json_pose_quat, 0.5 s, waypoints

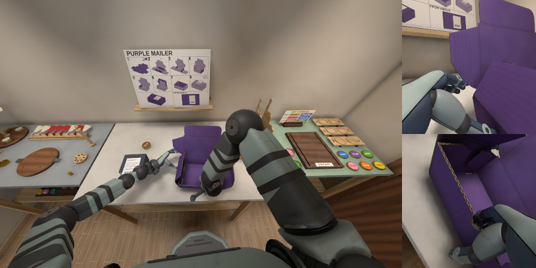R 378 -52 16, -16 -1 -99, 98 14 -16, 36, tips 13 12 105, 17 58 104, 3 62 104, -10 64 103. L 532 74 71, -1 -85 -52, -94 18 -27, 81, tips 13 9 103, 17 -87 105, 3 -90 105, -11 -90 102. Base. Camera 130 -7 726, 66 -8 -75, -11 -99 0
{"right": {"position": [0.378, -0.052, 0.016], "rotation": [0.055, -0.653, -0.753, 0.057], "gripper": 0.036, "thumb": [0.013, 0.012, 0.105], "index": [0.017, 0.058, 0.104], "middle": [0.003, 0.062, 0.104], "ring": [-0.010, 0.064, 0.103]}, "left": {"position": [0.532, 0.074, 0.071], "rotation": [0.287, 0.504, -0.712, 0.397], "gripper": 0.081, "thumb": [0.013, 0.009, 0.103], "index": [0.017, -0.087, 0.105], "middle": [0.003, -0.090, 0.105], "ring": [-0.011, -0.090, 0.102]}, "base": [0.000, 0.000, 0.000]}

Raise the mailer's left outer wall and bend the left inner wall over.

{"right": {"position": [0.384, -0.052, 0.006], "rotation": [0.043, -0.654, -0.754, 0.049], "gripper": 0.046, "thumb": [0.012, 0.007, 0.105], "index": [0.017, 0.066, 0.105], "middle": [0.003, 0.067, 0.105], "ring": [-0.010, 0.064, 0.102]}, "left": {"position": [0.522, 0.073, 0.072], "rotation": [0.286, 0.494, -0.707, 0.418], "thumb": [0.015, 0.006, 0.103], "index": [0.019, -0.091, 0.104], "ring": [-0.011, -0.089, 0.102]}}
